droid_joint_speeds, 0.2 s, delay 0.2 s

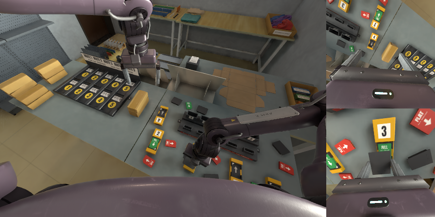R joints 85 46 -125 131 -55 -26 16, 266 -143 916, 0 10 -99, -49 -86 -9, 57. L joints 132 17 -120 90 -75 40 158, 506 79 1228, 0 0 -100, 0 100 0, 110. Torso joints 850. Base. Head 0 54. Camera 129 -3 1552, 58 0 -81, 0 -100 0

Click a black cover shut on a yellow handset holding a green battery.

[-0.18, 0.07, 0.13, -0.07, -0.01, -0.04, -0.14, 0.57, 0.00, -0.01, 0.00, -0.01, 0.00, 0.01, 0.00, 0.00, -0.002, 0.000, 0.000, 0.00, 0.00, 0.00]
